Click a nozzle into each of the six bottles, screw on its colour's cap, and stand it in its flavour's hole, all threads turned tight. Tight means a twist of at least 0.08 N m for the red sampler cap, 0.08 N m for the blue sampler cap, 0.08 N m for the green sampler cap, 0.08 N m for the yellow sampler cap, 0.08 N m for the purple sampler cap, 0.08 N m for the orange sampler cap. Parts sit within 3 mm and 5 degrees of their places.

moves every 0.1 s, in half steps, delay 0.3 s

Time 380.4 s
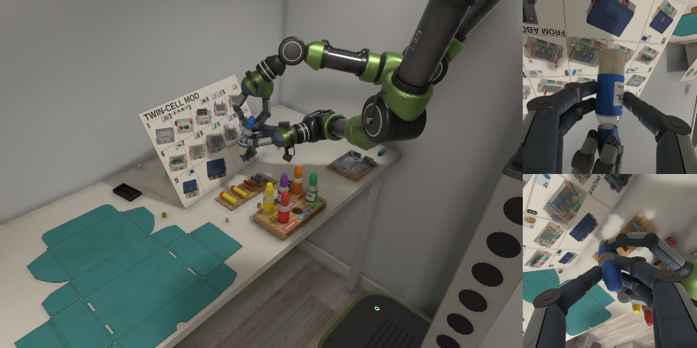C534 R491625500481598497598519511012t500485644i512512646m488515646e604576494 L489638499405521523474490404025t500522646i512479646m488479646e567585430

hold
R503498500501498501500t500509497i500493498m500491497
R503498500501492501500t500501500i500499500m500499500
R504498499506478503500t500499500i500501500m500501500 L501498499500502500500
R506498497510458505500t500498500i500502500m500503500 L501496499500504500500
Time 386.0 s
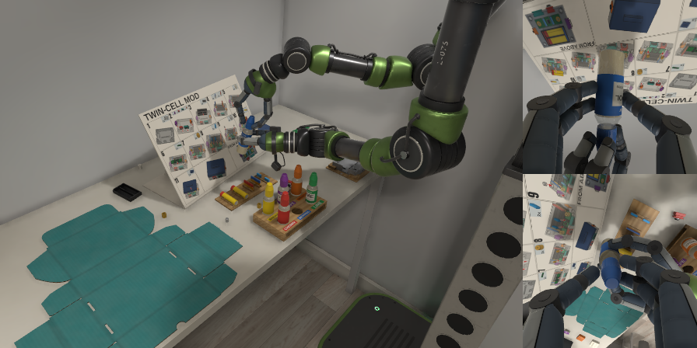C534 R491624499476597498594522475021t500480646i512519647m488516646e607578491 L489637498431528567428479434025t500521645i512479646m488479647e576588403

R501498501492536500500t500516492i500487495m500487495 L503498500501496501500
R501498501483566499500t500519491i500485494m500485494 L503498500503494500500
R501498501477596499500i500485494 L503500500503490500500
R503498503472622499500t500515494i500486495m500487495 L503500500503488500500
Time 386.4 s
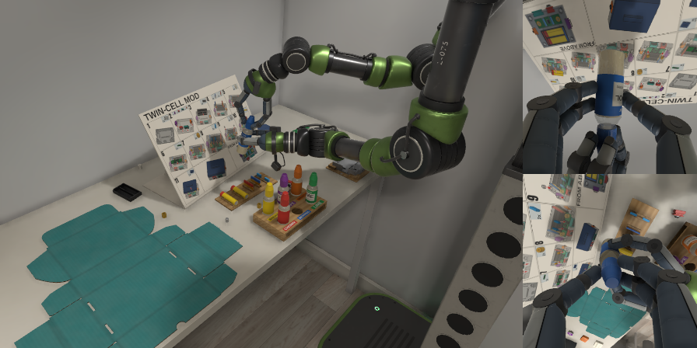C534 R491624499477597498593522471015t500483645i512517646m488514646e607578491 L489637498431528567428479434025t500521645i512479646m488479647e576588403

R503498503469638498500t500511496i500489496m500491497 L503498500503486500500
R503498503466648498500 L504498502503486500500
R503496503466652498500 L504498502503486500500
R503496503465654497500t500513495i500488496m500490496 L503498503503486500500
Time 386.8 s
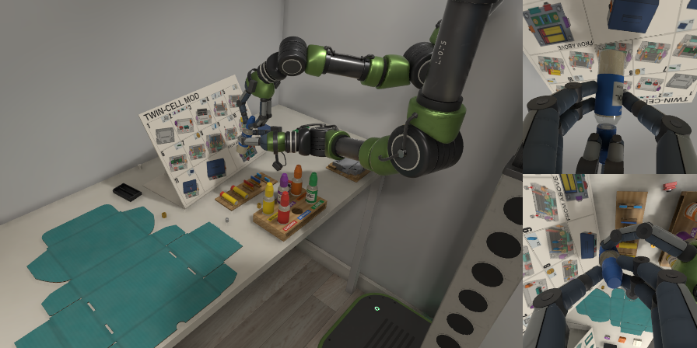C534 R491625500477597497573515434012t500485644i512516646m488513646e603576489 L489637498428527564431480431025t500521645i512479646m488479647e575588405

R506498503465654497500t500515494i500486495m500488495 L504498502503486500500
R506498503465654497500t500517493i500485494m500487495 L504498502506484500500
R507496502465652494500t500518492i500484493m500486494 L504498502504484502500
R508496500465652494500 L506498503504484502500
